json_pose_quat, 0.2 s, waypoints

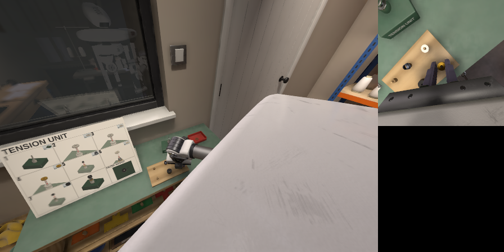R 513 -340 34, 18 -25 -95, -80 -60 0, 20. Base. Camera 225 -66 610, 50 -60 -62, -76 -64 0
{"arm": {"position": [0.513, -0.340, 0.034], "rotation": [0.070, 0.884, -0.442, 0.139], "gripper": 0.020}, "base": [0.000, 0.000, 0.000]}

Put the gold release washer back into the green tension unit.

{"arm": {"gripper": 0.016}}
